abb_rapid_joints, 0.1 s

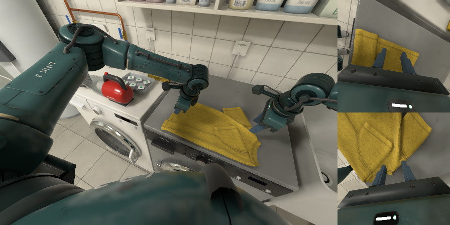R joints 105 49 -115 108 -92 63 -14, 483 -201 80, 21 10 -97, 94 -29 17, 41. L joints 98 19 -110 95 77 -86 -13, 500 106 67, 25 30 -92, 97 -5 25, 40. Torso joints 389. Base. Head 18 47. Camera 105 24 466, 65 21 -74, 31 -95 0
T_ROB_R: MoveAbsJ [104.9,49.0,-114.9,108.0,-92.3,62.9,-14.4], vmax, fine, tool0;
T_ROB_R: g_MoveTo 41.0;
T_ROB_L: MoveAbsJ [97.5,18.9,-109.7,94.7,76.9,-86.1,-13.3], vmax, fine, tool0;
T_ROB_L: g_MoveTo 40.3;
Set_torso [389.2];
Set_base [0.0,0.0,0.0];
Set_head [17.8,47.3];

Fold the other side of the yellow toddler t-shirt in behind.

T_ROB_R: MoveAbsJ [102.8,45.5,-114.5,99.9,-88.0,60.1,-19.3], vmax, fine, tool0;
T_ROB_R: g_MoveTo 38.0;
T_ROB_L: MoveAbsJ [95.8,19.2,-107.9,88.3,79.1,-83.0,-20.6], vmax, fine, tool0;
Set_base [-0.1,0.3,0.0];
